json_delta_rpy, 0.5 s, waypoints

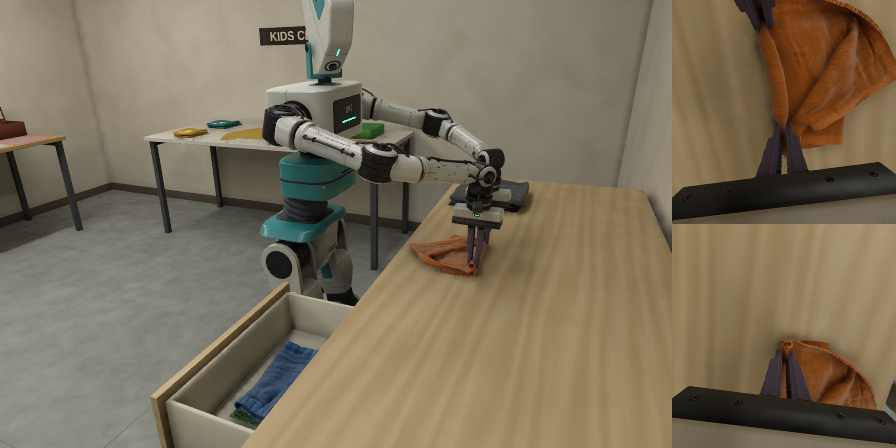R 565 -87 836, 0 0 -100, -100 3 0, 8. L 565 94 836, -1 0 -100, -100 3 1, 8. Base. Camera 740 -1341 1436, -41 84 -36, 91 42 -3

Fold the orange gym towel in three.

{"right": {"position": {"x": 4.3, "y": 0.2, "z": -1.9}, "rotation": {"roll": 0.0, "pitch": -0.1, "yaw": 0.0}, "grip": 0.05}, "left": {"position": {"x": 4.3, "y": 0.4, "z": -1.8}, "rotation": {"roll": 0.0, "pitch": -0.2, "yaw": 0.0}, "grip": 0.05}}
